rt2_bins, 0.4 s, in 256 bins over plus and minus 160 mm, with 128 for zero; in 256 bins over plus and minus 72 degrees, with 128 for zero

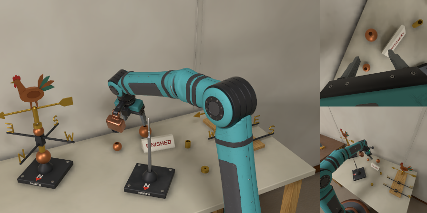R 753 -112 135, 13 -35 -93, -93 -37 1, 82. Camera -389 770 992, 65 -59 -48, -67 -74 -1

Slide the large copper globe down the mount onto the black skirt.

0 142 83 103 128 129 126 65
